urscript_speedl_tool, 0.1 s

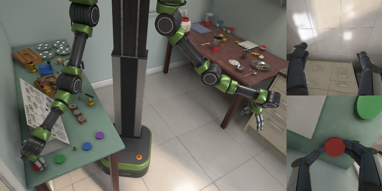R -504 994 534, 0 100 0, 89 -1 -45, 46, tips 0 -32 146, 12 31 147, -12 31 147. L 741 885 820, 13 99 -7, -37 11 92, 126, tips 0 75 145, 12 -74 147, -12 -74 147. Base. Camera 1012, 4 66 75, 100 -6 0

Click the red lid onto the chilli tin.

speedl(in_tool([-0.001, 0.002, -0.008, 0.00, 0.00, 0.00]), a=5) # right
rq_move(198) # right
set_thumb([0.000, 0.056, -0.030]) # right
set_index([0.000, -0.050, -0.017]) # right
set_middle([0.000, -0.049, -0.017]) # right
speedl(in_tool([0.000, 0.000, 0.000, 0.00, 0.00, 0.00]), a=5) # left
rq_move(0) # left
set_thumb([0.000, 0.000, 0.000]) # left
set_index([0.000, 0.000, 0.000]) # left
set_middle([0.000, 0.000, 0.000]) # left
set_base([0.000, 0.000, 0.00])
